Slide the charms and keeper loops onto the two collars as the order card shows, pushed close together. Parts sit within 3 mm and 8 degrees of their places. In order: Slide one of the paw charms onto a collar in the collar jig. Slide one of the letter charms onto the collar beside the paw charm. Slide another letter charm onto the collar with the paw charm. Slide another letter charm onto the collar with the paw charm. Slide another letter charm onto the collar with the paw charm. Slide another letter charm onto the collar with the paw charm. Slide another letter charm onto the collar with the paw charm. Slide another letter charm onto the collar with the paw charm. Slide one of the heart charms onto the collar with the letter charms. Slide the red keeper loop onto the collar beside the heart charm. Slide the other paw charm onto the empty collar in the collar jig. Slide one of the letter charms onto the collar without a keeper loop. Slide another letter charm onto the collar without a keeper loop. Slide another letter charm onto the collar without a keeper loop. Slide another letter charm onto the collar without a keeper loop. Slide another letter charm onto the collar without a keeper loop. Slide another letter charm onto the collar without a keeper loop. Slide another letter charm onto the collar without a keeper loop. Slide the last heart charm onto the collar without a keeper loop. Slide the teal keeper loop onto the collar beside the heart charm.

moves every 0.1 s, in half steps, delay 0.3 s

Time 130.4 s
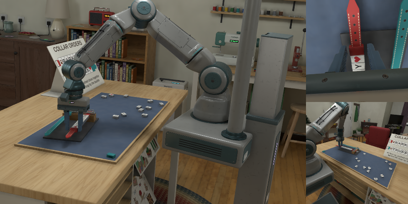C516 R432634606500600500401500512038e487528649

R535478578499532498500
R551494604500544500500
R556502619500552500500
R560502624500558500500
R561504626499560498500e589446523
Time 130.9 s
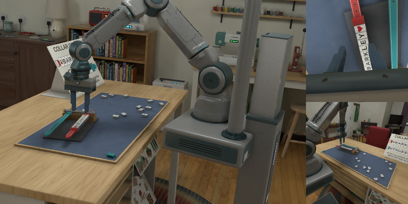C516 R438619618500600500405500530042e498516653

R561502626499560498500e587450520
R561502626500558500500e585454514
R558502625502558499500
R560504624502558499500
R558502625500558500500
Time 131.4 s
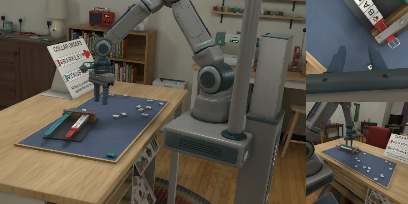C516 R454619649500600500431500573042e515507662

R561502626500558500500
R561502626500558500500
R558502625500558500500
R559502627500558500500
R559502627502558499500
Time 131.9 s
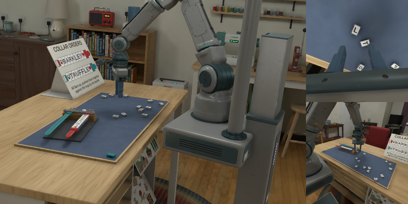C516 R471620681500600500476500597042e528503668

R561504626500558497500
R558504625500560500500
R559504627500560500500e547502526
R561502628502558499500
R558504621502554499500
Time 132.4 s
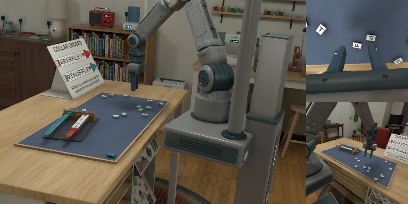C516 R486620712500600500527500596042e535504676

R549506605502548499500
R538526583500540500500
R524564559500534500500
R512592538500526500500
R502596520502516499500
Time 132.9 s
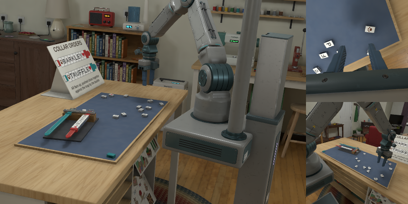C516 R502621743500600500570500571042e540512689

R499572508
R498540501
hold
hold
R497502502
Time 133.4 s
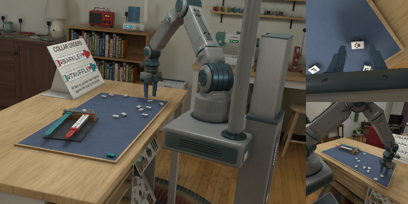C516 R504639748500600500579500562042e536521697

hold
hold
R498502504
hold
R498504504
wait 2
